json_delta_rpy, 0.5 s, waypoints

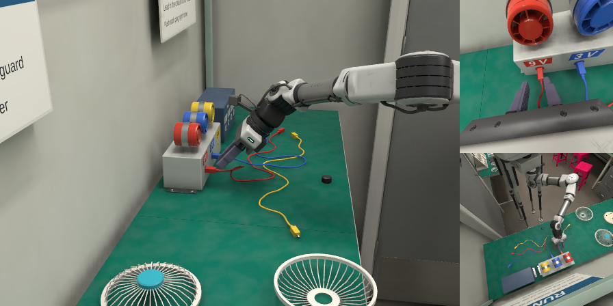R 874 -164 873, 65 -12 -75, -18 -98 0, 30. Base. Camera 973 953 1365, -9 -92 -39, -99 10 0

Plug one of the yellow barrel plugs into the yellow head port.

{"arm": {"position": {"x": -44.9, "y": 56.9, "z": 20.4}, "rotation": {"roll": 0.7, "pitch": 0.6, "yaw": 34.2}}}
